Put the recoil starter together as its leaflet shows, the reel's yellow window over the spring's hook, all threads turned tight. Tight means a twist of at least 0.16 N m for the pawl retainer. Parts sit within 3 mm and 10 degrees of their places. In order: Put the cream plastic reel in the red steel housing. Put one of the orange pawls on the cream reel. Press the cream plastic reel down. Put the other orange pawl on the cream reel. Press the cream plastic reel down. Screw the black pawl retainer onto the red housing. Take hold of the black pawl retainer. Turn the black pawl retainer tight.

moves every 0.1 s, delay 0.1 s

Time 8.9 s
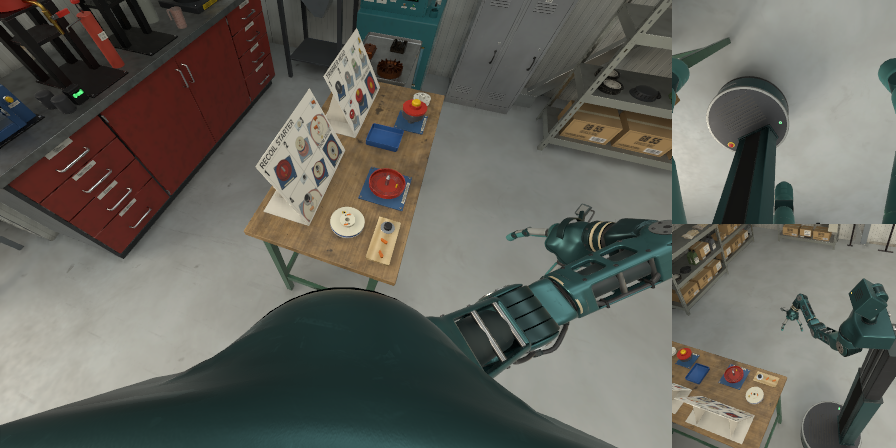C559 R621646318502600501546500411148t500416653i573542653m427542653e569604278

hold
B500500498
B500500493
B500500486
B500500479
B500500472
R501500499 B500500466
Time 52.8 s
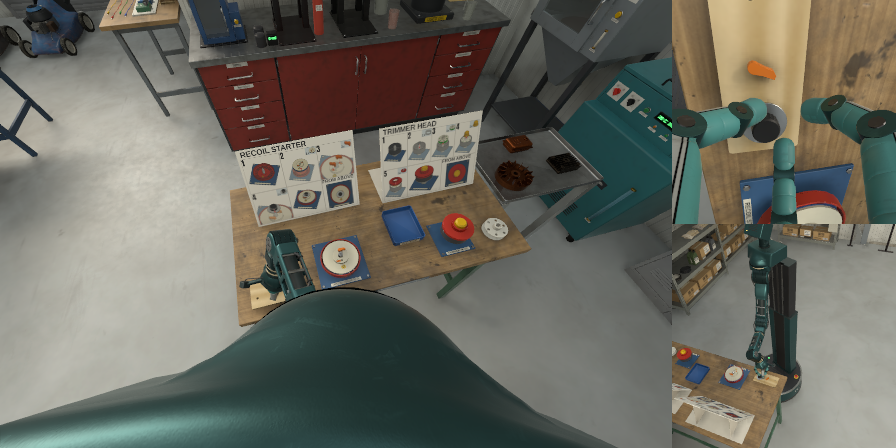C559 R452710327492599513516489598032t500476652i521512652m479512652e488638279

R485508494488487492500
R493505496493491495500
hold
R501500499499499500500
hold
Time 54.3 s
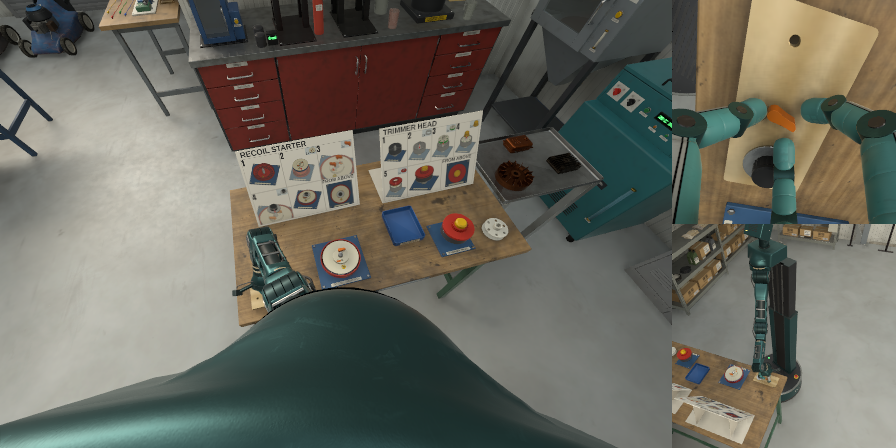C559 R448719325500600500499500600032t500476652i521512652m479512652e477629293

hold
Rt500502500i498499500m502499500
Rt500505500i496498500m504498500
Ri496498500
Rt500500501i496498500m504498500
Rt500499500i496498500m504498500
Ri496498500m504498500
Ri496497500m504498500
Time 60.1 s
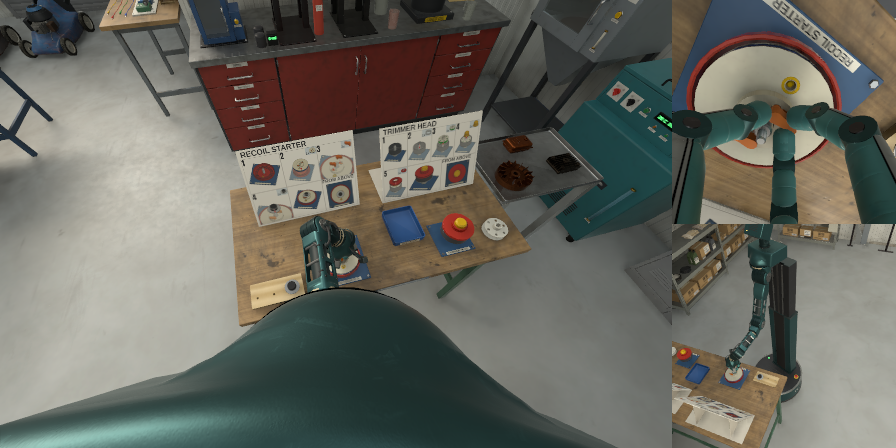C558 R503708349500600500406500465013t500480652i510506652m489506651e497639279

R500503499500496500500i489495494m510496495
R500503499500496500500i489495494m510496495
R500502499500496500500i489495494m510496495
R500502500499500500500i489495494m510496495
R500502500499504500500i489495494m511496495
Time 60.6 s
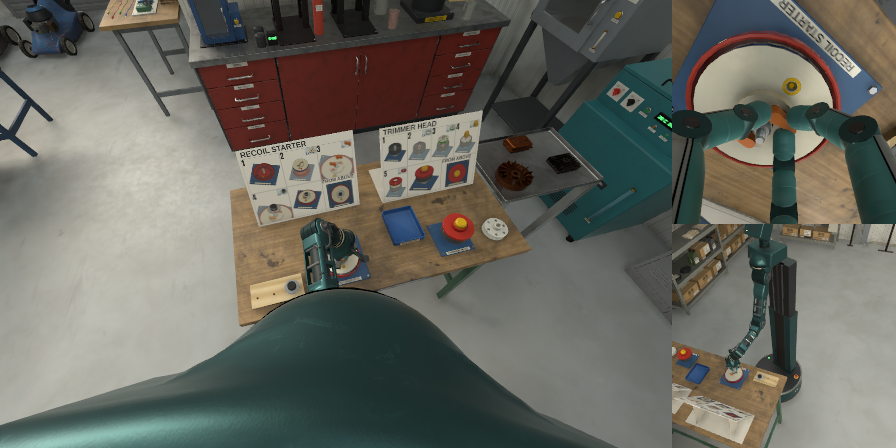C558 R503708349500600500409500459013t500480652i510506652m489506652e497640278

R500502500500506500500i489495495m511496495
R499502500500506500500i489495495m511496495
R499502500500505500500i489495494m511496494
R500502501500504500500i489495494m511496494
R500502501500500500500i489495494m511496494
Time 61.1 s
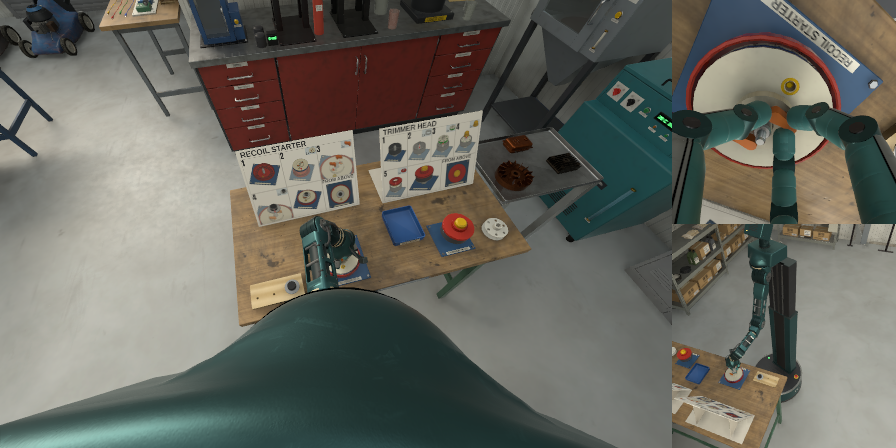C558 R503708349500600500406500467013t500480652i510506652m489506652e497639280

R500502500500497500500i489495495m511496495
R500502500500497500500i489495495m511496495
Ri489495495m511496495
R500502500i489495494m511496494
Ri489495494m511496494
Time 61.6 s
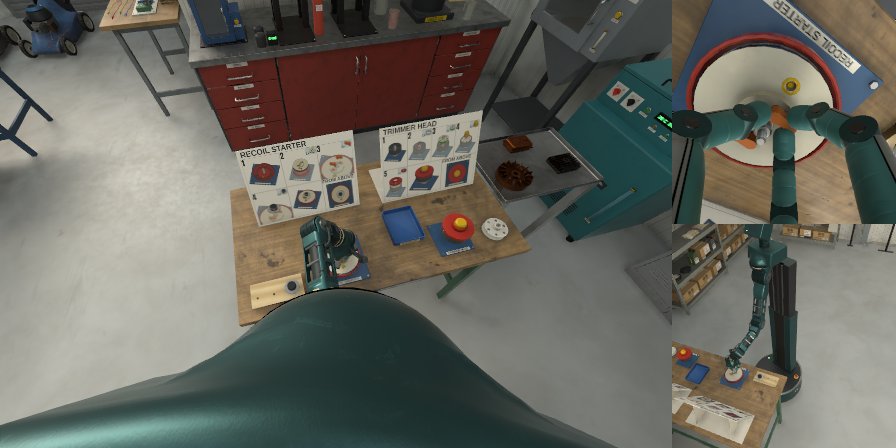C558 R503708349500600500406500465013t500480652i510506652m490506652e497639279

Rt500506498i492496496m508497496
Rt500502499i497499499m503499499
Rt500499500i501500500m499500500
Rt500499500i501501500m499501500
Rt500498500i502501500m498501500
Rt500498500i502501500m498501500
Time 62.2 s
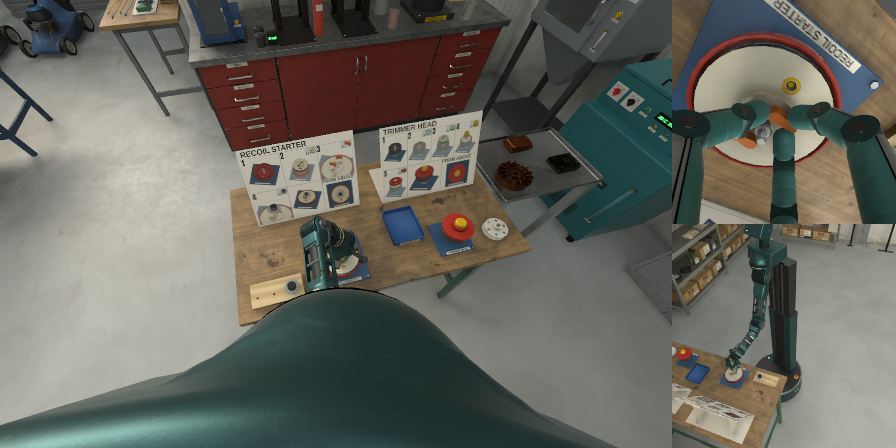C559 R503709349500600500406500465017t500478652i512507652m488507652e497639279

Rt500495500i506503500m494503500
Rt500497500i508505500m492504500
Rt500499500
Rt500502500
R500499500
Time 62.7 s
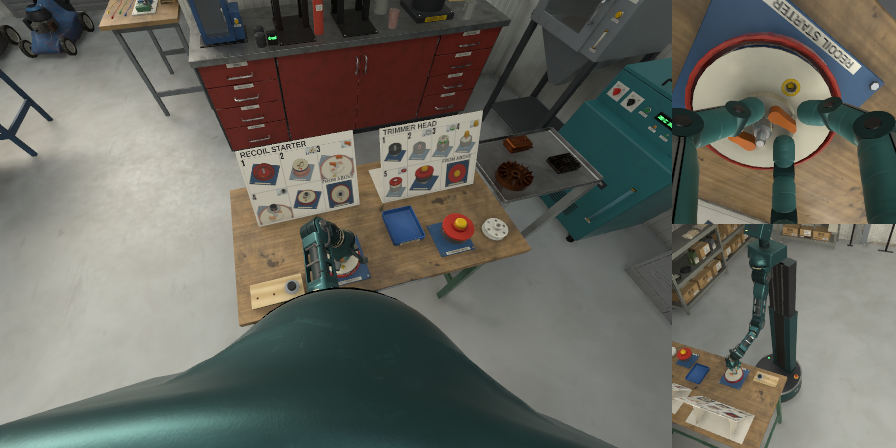C559 R503709349500600500406500465031t500474652i520511652m480511652e497639279

R500495500
R499491499
R496490498
R493492497
R492496496
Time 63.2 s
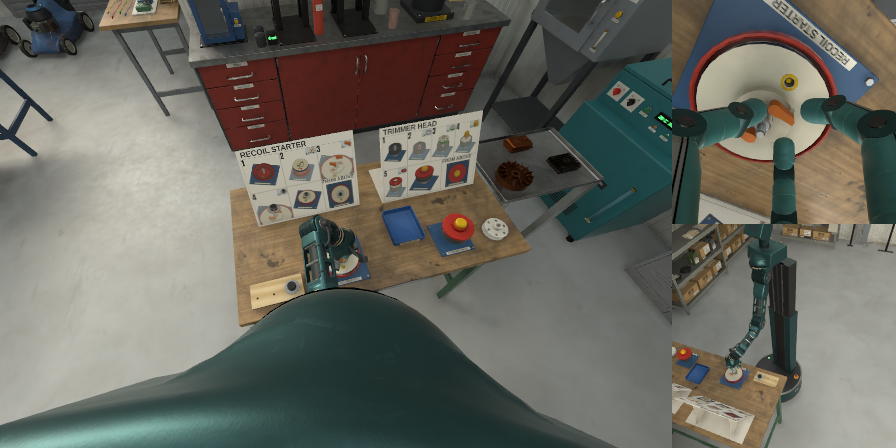C559 R502705349500600500406500465031t500476652i521512652m480512652e497640278

R492500496
R495503498
R498504500
R500504500
R500503500
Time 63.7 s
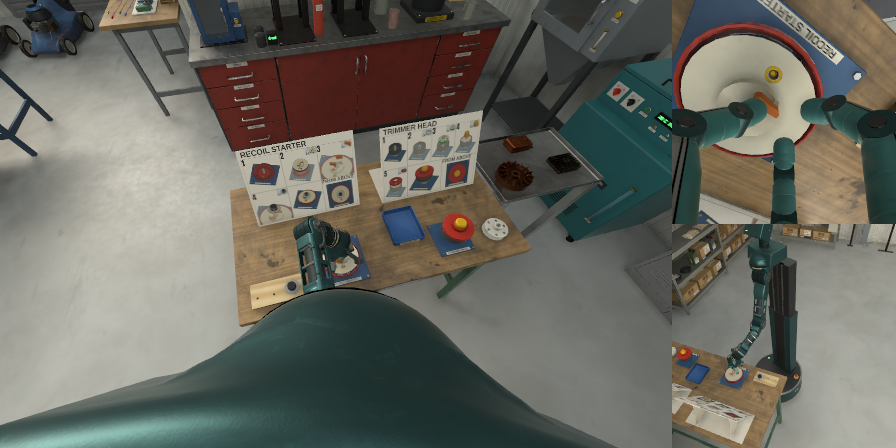C559 R499706347500600500406500465031t500476652i521512652m480512652e496640277

R500502500
R500501500
hold
hold
R498495498504499500500t500496500i503502500m497502500
R495491496510498500500t500491500i507504500m493504500
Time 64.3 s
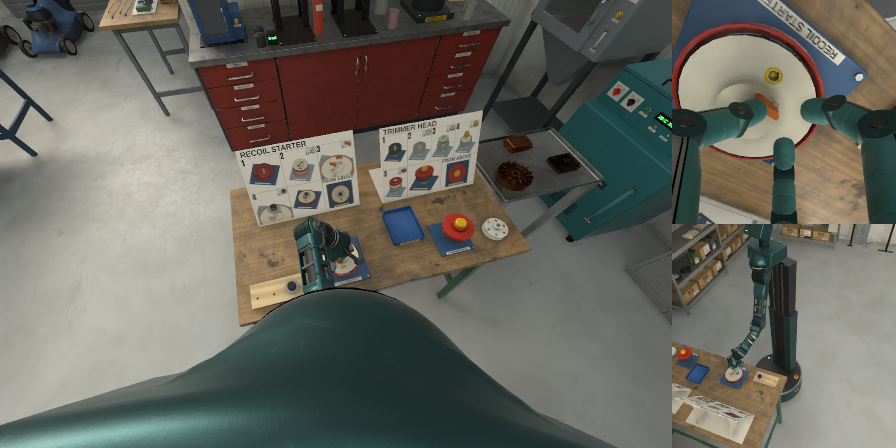C559 R499706347500600500406500465031t500476652i521512652m479512652e496640276

R490493493517496501500t500493500
R484497489523495502500
R475501484524494503500
R466504480521493504500
R456507478513492505500t500501500
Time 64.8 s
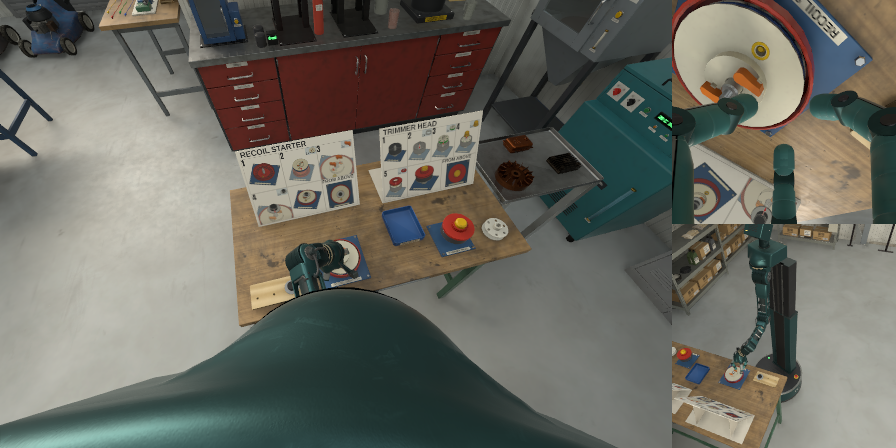C558 R491704343496594534409511459047t500468652i527516652m473516652e501644253

R451509477503491504500
R452509479492491501500
R458509482483491497500
R467507487478493494500
R476505492476495492500
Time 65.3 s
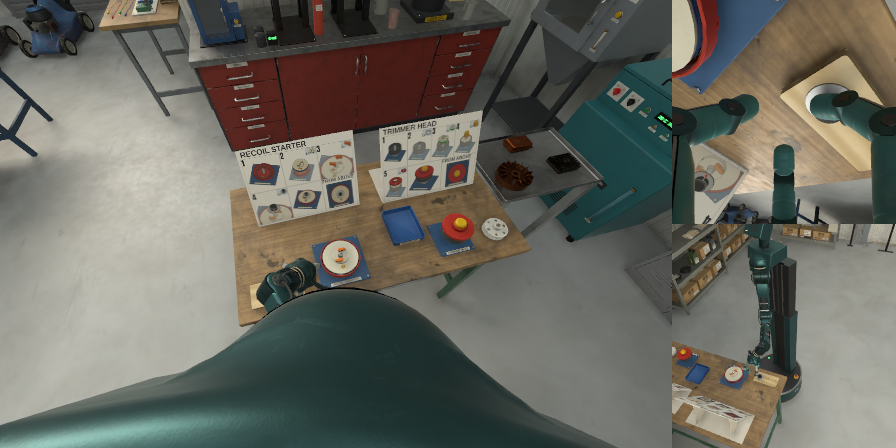C559 R467708332490596526416506445046t500469652i528516652m473516652e497643257

R485502495479496492500
R491500497485496494500
R496500498
R499500500497499499500
hold
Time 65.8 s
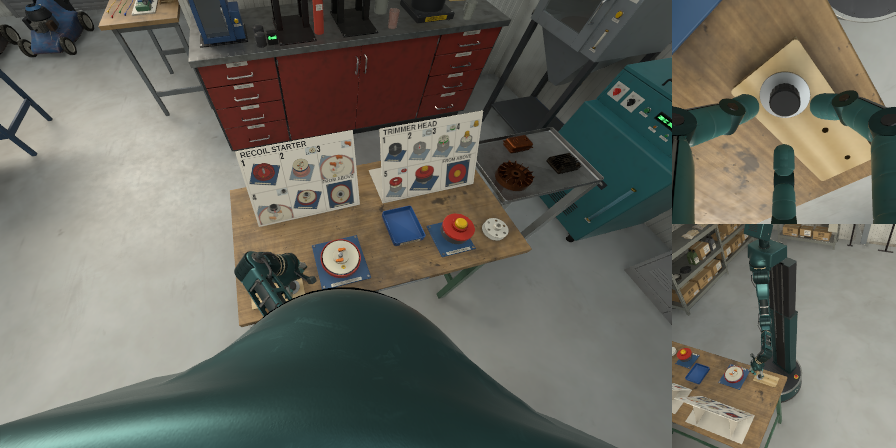C559 R462710329500600500420500440046t500469652i528516652m473516652e489641267

R500499500500500500500
R500500500
R500501500
R501507500
R501513500
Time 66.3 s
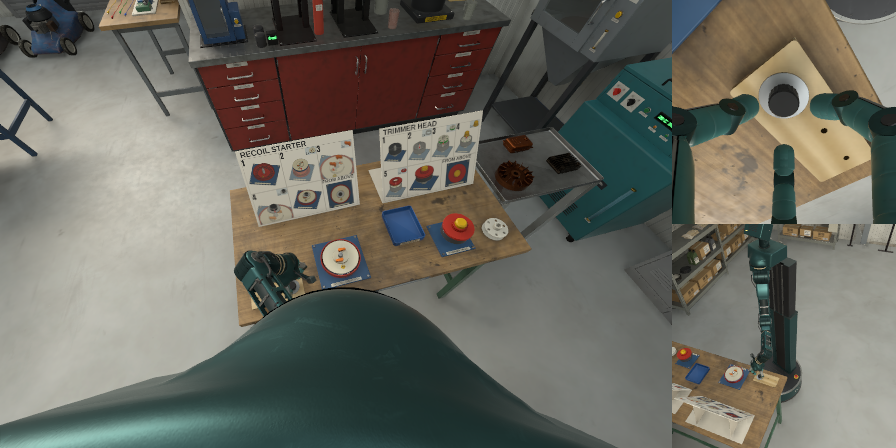C559 R462710329500600500420500440046t500469652i528516652m473516652e489641267

R501516500
R500514500
R500512499
R500510499
R500506500
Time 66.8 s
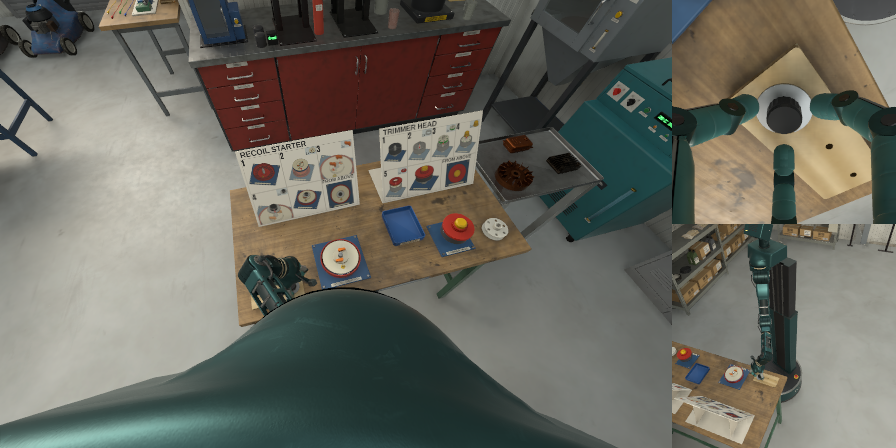C559 R462717329500600500420500440046t500469652i528516652m473516652e488641269

hold
hold
hold
Rt500504500i497498500m504498500
hold
Rt500504500m504498500
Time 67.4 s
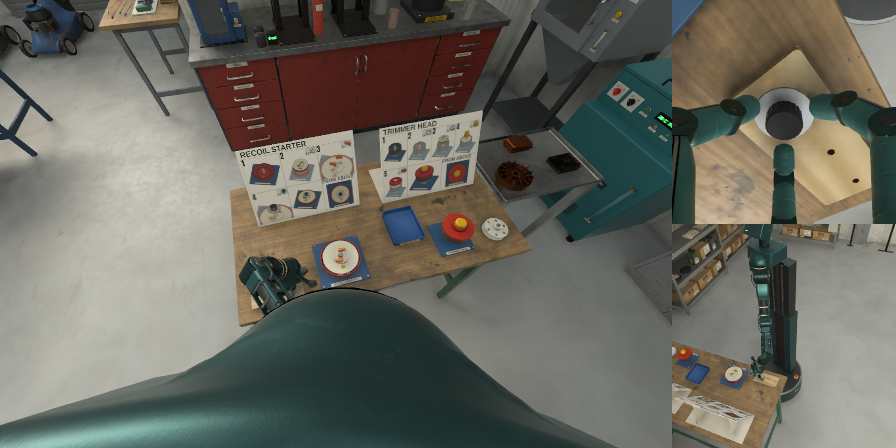C559 R462718329500600500420500440041t500472652i526515652m475514652e488641269

Rt500504500i497498500m504498500
Rt500504500i497498500m504498500
Rt500504500i497498500m504498500
Rt500504500i497498500m504498500
Rt500504500i497498500m504498500
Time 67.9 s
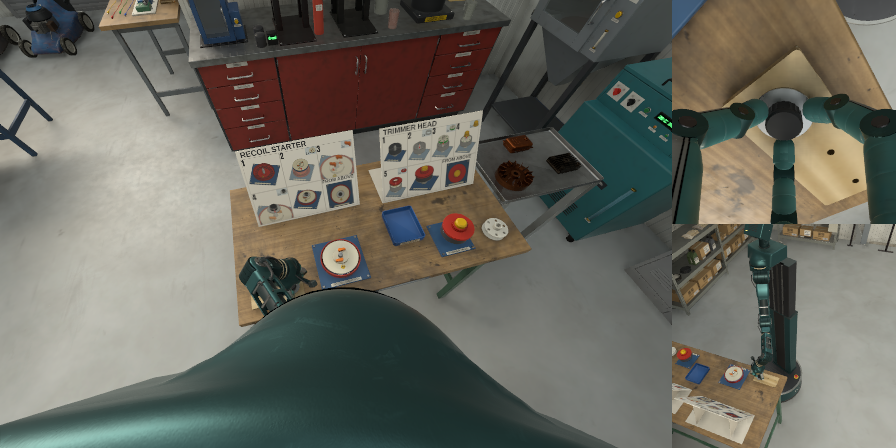C559 R462718329500600500420500440030t500478652i521512652m480511652e488641269

Rt500504500i497498500m504498500
Rt500499500i497498501m499500500
Rt500506497i493496497m508495496
Rt500519490i478487486m524486485
Rt500525487i471484480m531482479
R500500500m529483480
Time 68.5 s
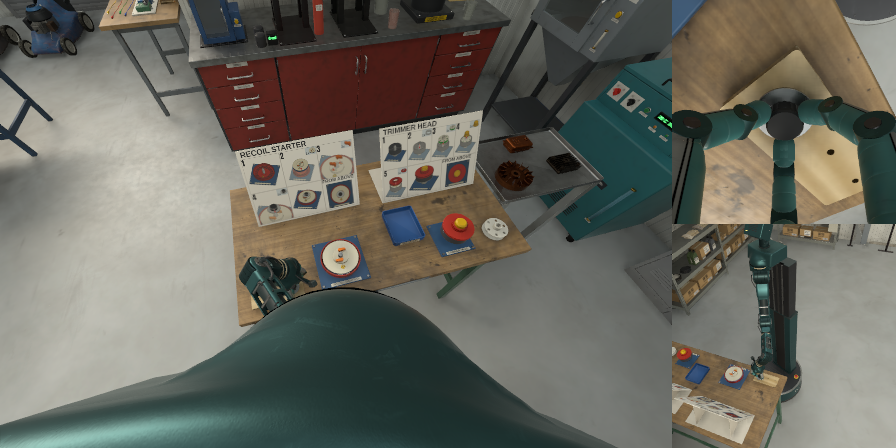C559 R462718329500600500420500440024t500480652i518510651m483510652e488641269

R502496501503499501500i473484482m528484481
R504489502507496503500
R511485504514494505500
R518484508521492507500
R528483512524490506500t500525486i471483480m529483479
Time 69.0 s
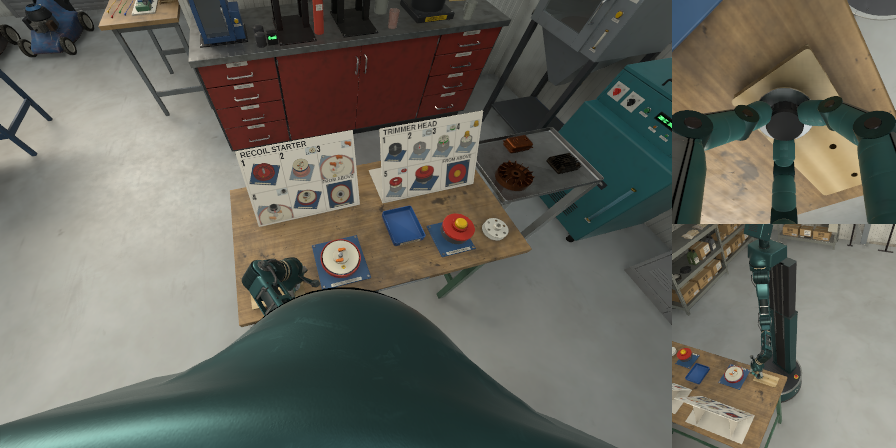C559 R465714330495599513424505435023t500480652i518510651m484509651e497643258

R537480519523489501500t500528483i468481476m532481475
R544478525518488495500t500531481i465479472m535479471
R549477530511487490500t500532479i464478469m537478469
R550479531502487487500i464478470m536478470
R548483530492487487500i464478470m536479470
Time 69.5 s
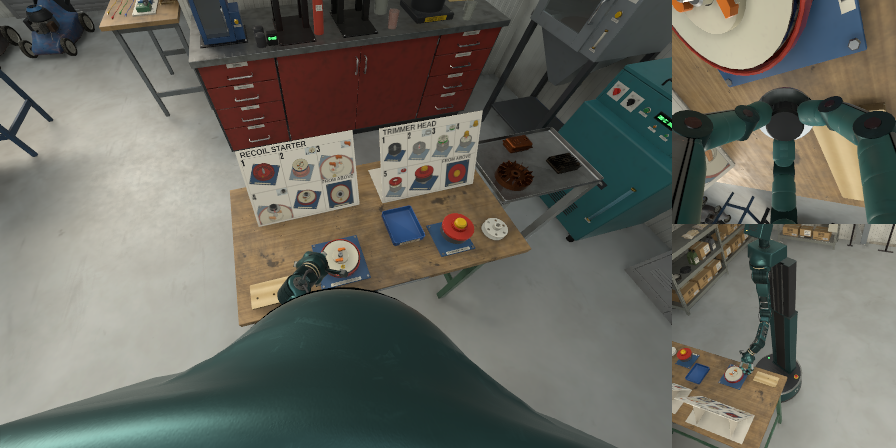C559 R486703343492591540441528425022t500481651i518510651m484509651e503644247

R541487528484488490500
R532493523477489493500
R521499515476491496500
R512502510481492498500
R507504504488494499500
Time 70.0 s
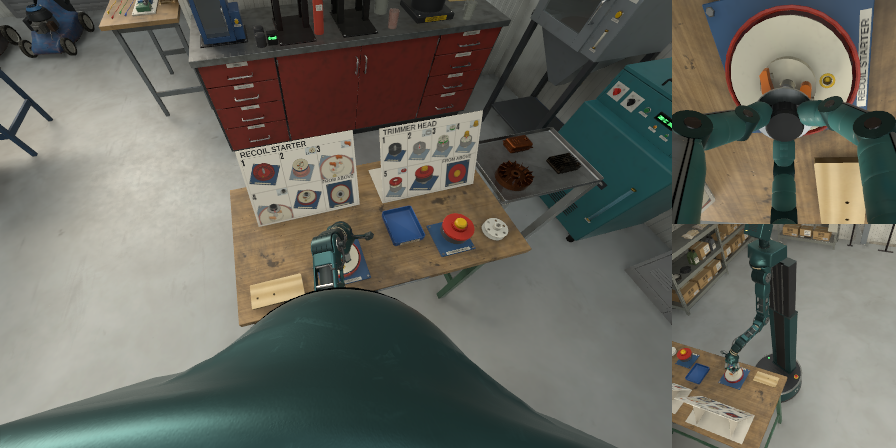C559 R503699353499600507460507409022t500481651i518510651m484509651e500642268

Rt500529482i466479473m533480473
Rt500527485i470481477m530482478
Rt500523488i474483482m525484483
Ri474483482m525484483
R500502501i474483482m526484483
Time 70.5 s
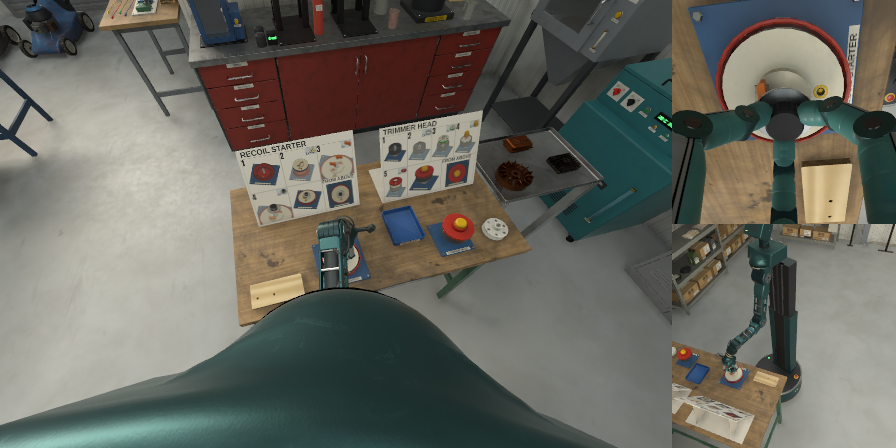C559 R504700354500600501463500407022t500481651i518510651m484509651e501642271

R499505502i474483482m526484483
R499507501499500500500i474483482m526484482
R500507500i474483482m526483482
R500506500i474483482m526483482
R500505500i474482482m526483482
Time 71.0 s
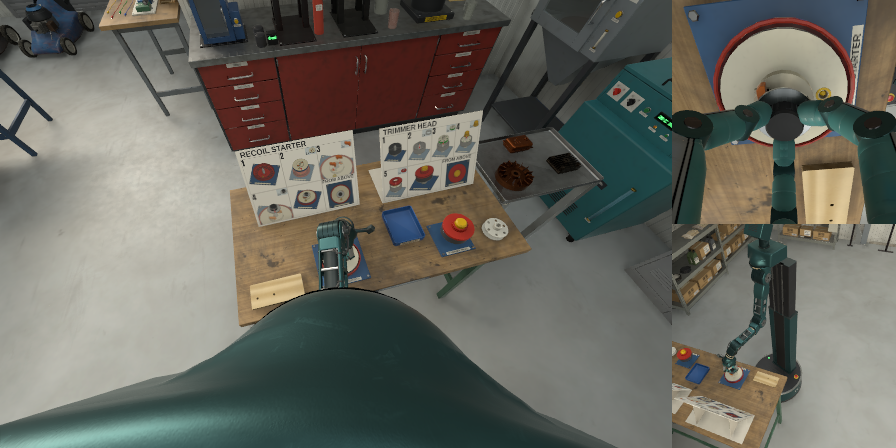C559 R504703354500600499463499407022t500481651i518510651m484509651e501641272

R500504500501504500500i474482482m526483482
R500502500501509500500i474482482m526483482
R501500500500518500500t500525486i473481480m527482481
R501501501499529500500i474482481m526483481
R501501500499540500500t500524487i475482482m525483482
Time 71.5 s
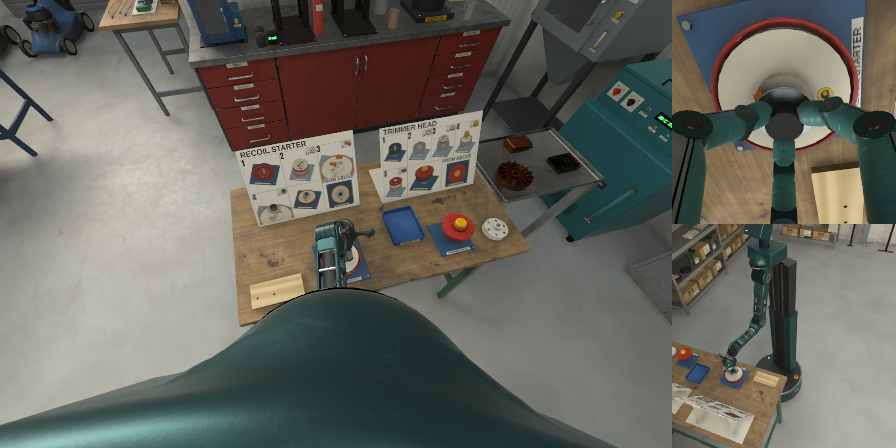C559 R504704354499600500447500415022t500481652i518510651m484509651e500641275

R501501500500550500500t500525486i473481480m527482481
R501501500500555499500t500528483i469479476m531480476
R501501500499557499500t500531480i466478472m534478472
R501501500499558500500t500532479i465477470m535478470
R501500500500558500500i465477470m535478470
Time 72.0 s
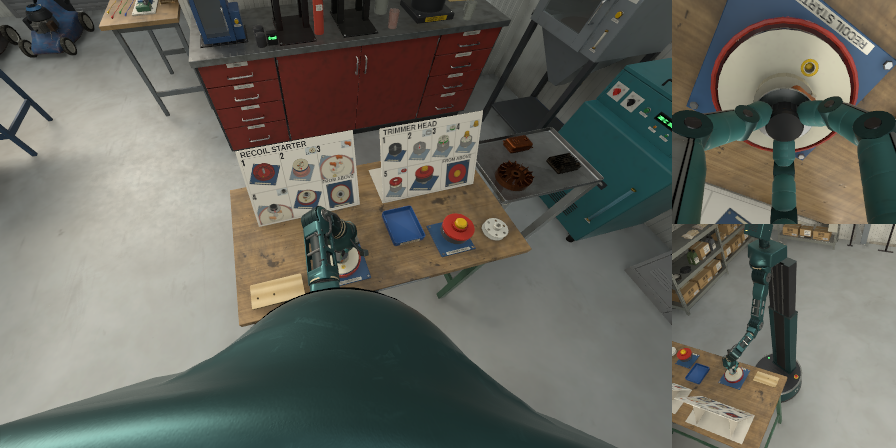C559 R504704354500600500400500491022t500481651i518510651m484509651e496634290

R501500500500557500500t500532480i465477470m535478471
R501500499499557500500i465477470m535478471
R501500499499557501500i465477470m535478471
R500500499500557500500i465476470m535478471
R500500499500557500500i465476470m535478471
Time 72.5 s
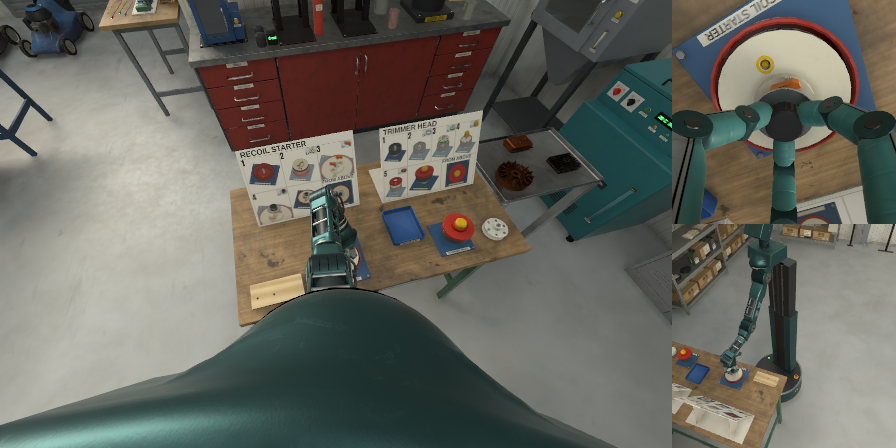C559 R505705354500600500441500581022t500481651i518510651m484509651e499623307

R500500499500557501500i465476470m535477471
R500500499500557501500i466476470m534477471
R500500499500558500500i465476470m534477471
R500500499500558500500i465476470m534477471
R500500499500557501500i466476470m534477471
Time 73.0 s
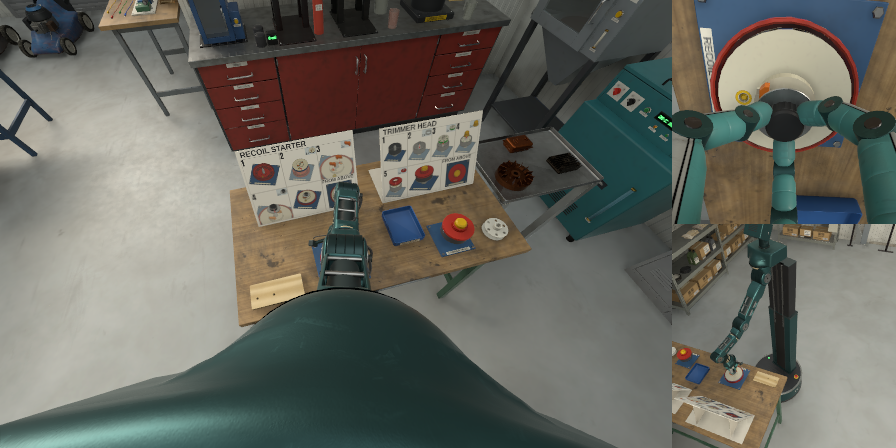C559 R504705354501600500539500592022t500481651i518510651m484509651e507622308

R500500500501557501500i466476470m534477471
R499500500501557500500i466476470m534477471
R499500500501557500500i466476470m534477471
R499500500501557500500i466476470m534477471
R499500500501558500500i466476470m534477471
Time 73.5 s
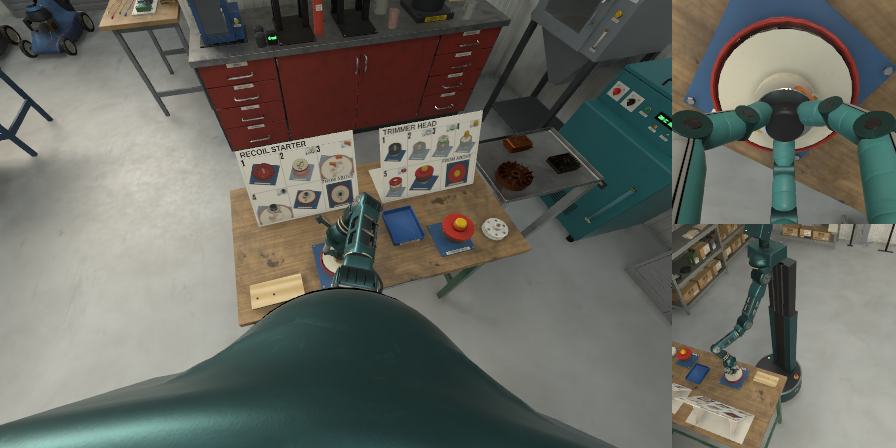C559 R504705354500600499599500515022t500481651i518510651m484509651e509633292

R499500500501558499500i466476470m534477471
R500500500501558499500i466476470m534477471
R500500500501557499500i466476470m534477471
R500500500501555499500i466476470m534477471
R500500501501553499500i466476470m534477471
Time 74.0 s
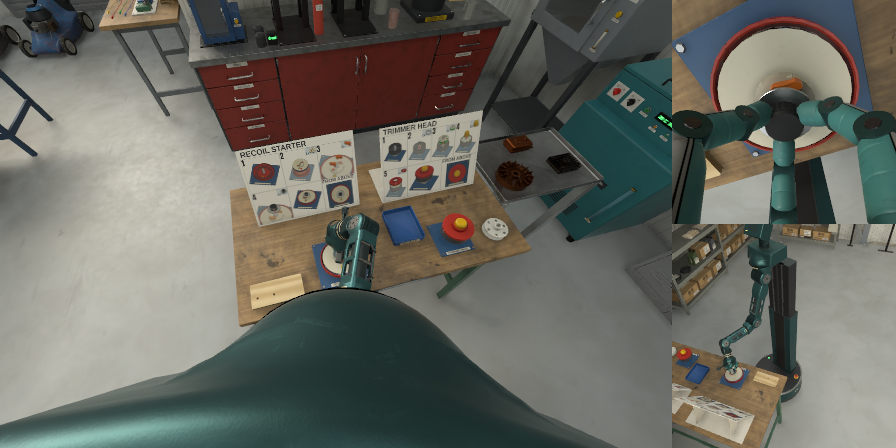C559 R504705354499600499564500423022t500481651i518510651m484509651e505640275

R500500501501545499500i466476470m534477471
R500500501501526499500i466476470m534477471
R500500501501509499500i466476470m534477471
Ri466476470m534477471
Rt500529482i469477474m530479476
